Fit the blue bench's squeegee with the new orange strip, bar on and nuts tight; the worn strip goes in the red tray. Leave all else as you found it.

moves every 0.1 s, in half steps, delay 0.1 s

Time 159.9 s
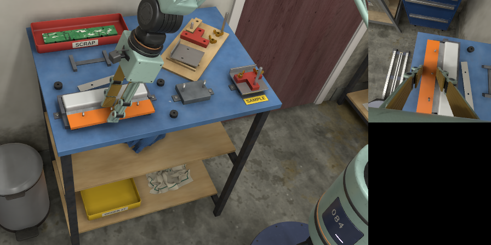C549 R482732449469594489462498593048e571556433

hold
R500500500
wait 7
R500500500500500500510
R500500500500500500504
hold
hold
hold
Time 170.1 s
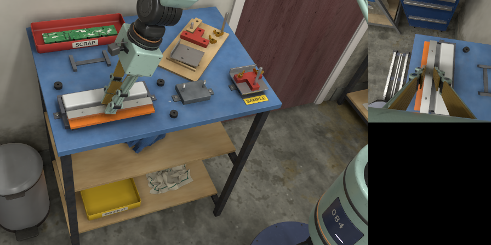C549 R481730451468594488464500593027e572555435

hold
R502502499
hold
hold
R500502500
R500500500
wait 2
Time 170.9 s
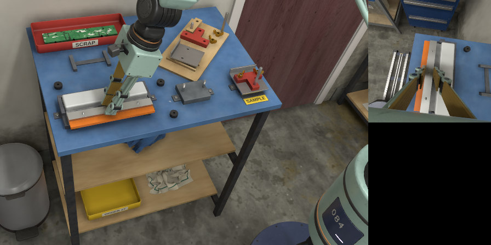C549 R481730451468594488464500593027e572556435

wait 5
R500500500500500500510
R500500500500500500504
hold
hold
hold
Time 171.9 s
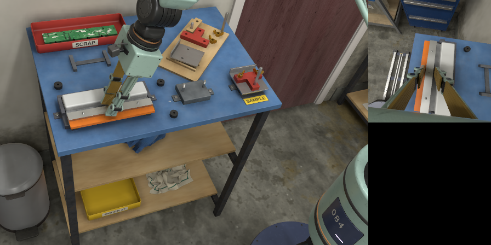C549 R481730451468594488464500593031e572556435

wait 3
R500492500502496499503
R500480500504488498500
R501464502508478499500
R505454506511470500500
R517464519513462499500
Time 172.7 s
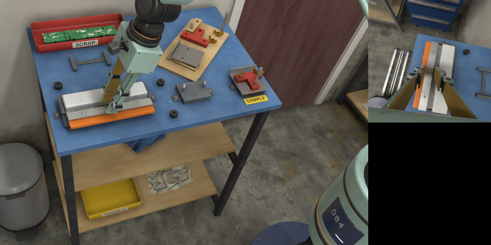C549 R481725451470595488453496588034e575552433

R531480535516458497500
R543496549517448495500
R552500553519440494500
R554502557519434494500
R553502555519432494500
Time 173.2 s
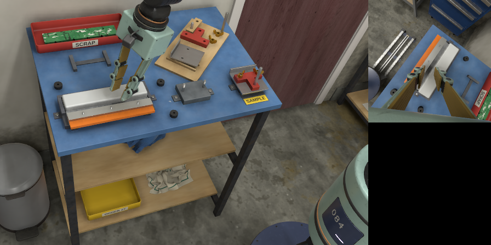C549 R491721462478597490419487557034e580550438

R550500554519432494500
R550500554518432492500
R550500552517430490500
R550502554517430488500
R552502558515430489500
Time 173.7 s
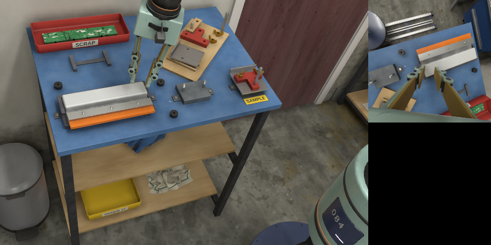C549 R504721476487599494401487495034e584549444

R555502559513432490500
R551512556510436489500
R543526547509442490500
R526544530507454490500
R513548514506466493500
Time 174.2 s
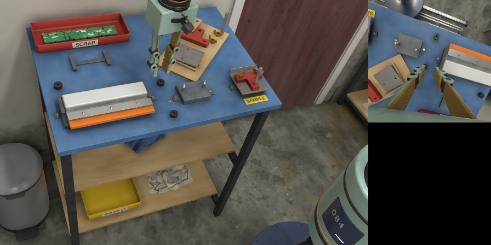C549 R517725490497600498420496440034e584552451

R502538504504478494500
R502520499503488497500
R501508497
hold
hold
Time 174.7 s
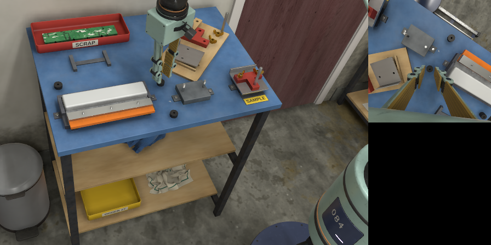C549 R518732491500600500429500429034e581555451

hold
hold
R498508501
R498518501
R498528501
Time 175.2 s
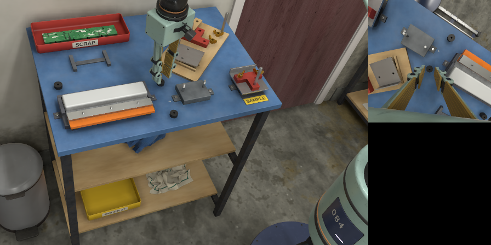C549 R518733491500600500429500429034e580556452

R500530500
R500524500
R500516500
R500506500
hold
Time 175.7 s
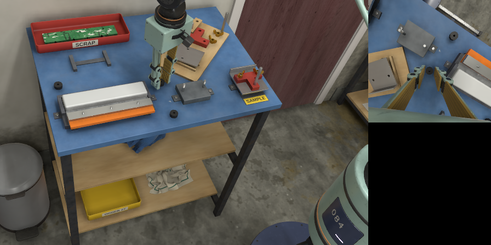C549 R518739491500600500429500429034e578560453

hold
R500500500500500500485
hold
hold
hold
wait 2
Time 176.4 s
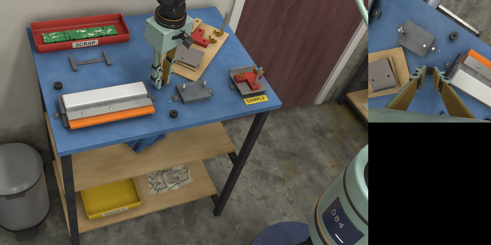C549 R518739491500600500429500429025e578560453

R500500500500500500493
R500500500500500500504
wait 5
R500490500
R500476500500498500500
R500454500500496500500
R499438498500494500500
R490426487499492498500
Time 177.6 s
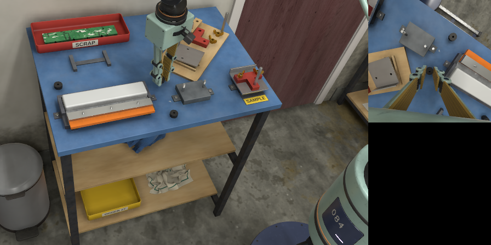C549 R518732491500600500431500428024e582554451

R477426473499490498500
R459444452499490498500
R445464435499488498500
R433484423500488500500
R431496419500486500500
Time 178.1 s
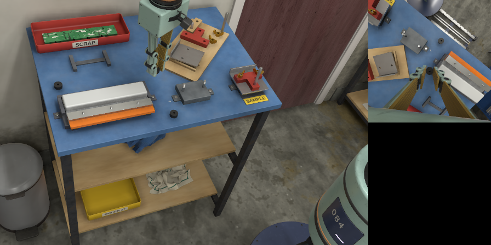C549 R508717480501600501438501422024e581550439

R432502421498486501500
R432502421496488502500
R435502422497490503500
R439500427499490503500
R450500441499492503500
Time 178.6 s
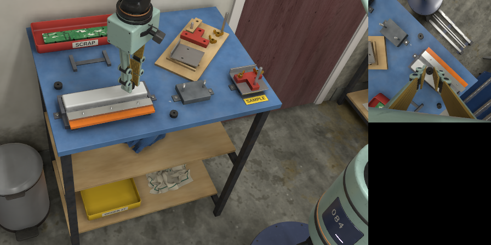C549 R491717459501600501447502415024e571554427

R460502454
R474502472497498503500
R487500486
R496498495
R500500500498500501500
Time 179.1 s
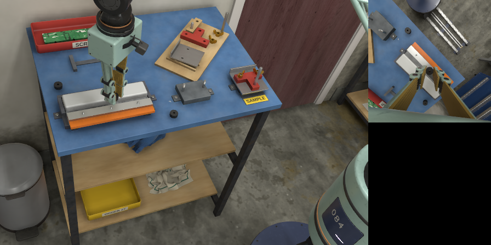C549 R483717450500600501450501414024e568555424

hold
R501500502
hold
hold
hold
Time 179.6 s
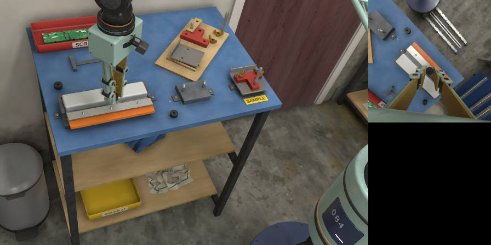C549 R483717450500600500450500414024e568555424

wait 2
R498506501
R496514502500498500500
R493528503
R491536504
R491536504
R497530503
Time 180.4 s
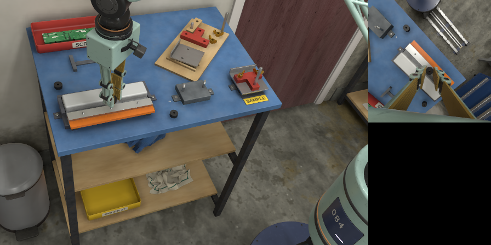C549 R482723451501600500450501413024e564560425

R501520502
R500514500
R499510498
R500508500
hold
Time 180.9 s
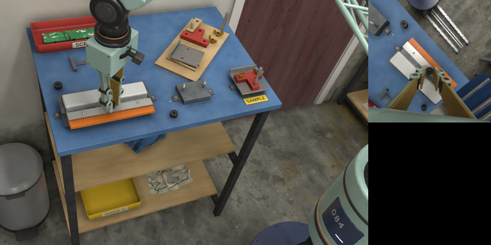C549 R481728451500600500450500413024e563562426

hold
R500502500500506500500
R500502500500518500500
R500502500500538500500
R500502500500558500500
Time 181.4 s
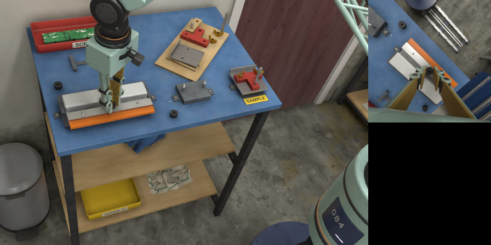C549 R481728451500600500443500418024e563562426

R500502500500572500500
R500502500500580500500
R500502500500584500500
R501502502500584500500
R500502500500584500500
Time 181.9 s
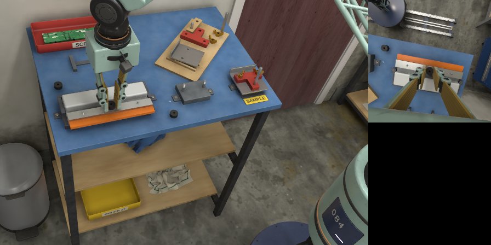C549 R481728451500600500404500473024e563562426

R500502500500584500500
R500502500500584500500
R500502500500584500500
R501502502500584500500
R501502502500584500500
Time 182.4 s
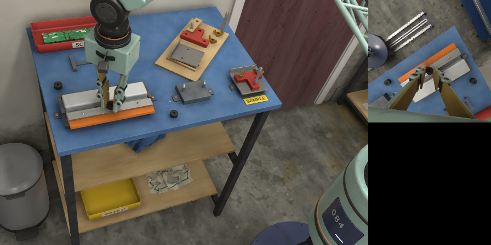C549 R481728451500600500412500548024e563562426

R500502500500584500500
R500502500500584500500
R500502500500582500500
R500502500500582500500
R500502500500584500500
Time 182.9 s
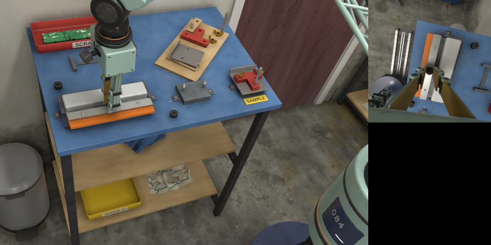C549 R481728451500600499470500595024e563562426

R500502500500584500500
R500502500500584500500
R500502500500584500500
R500502500500584500500
R500502500500582500500
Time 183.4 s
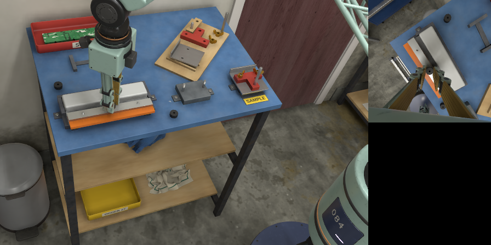C549 R481728451500600500546500589024e563562426

R500502500500582500500
R500502500500584500500
R500502500500584500500
R500502500500584500500
R500502500500584500500
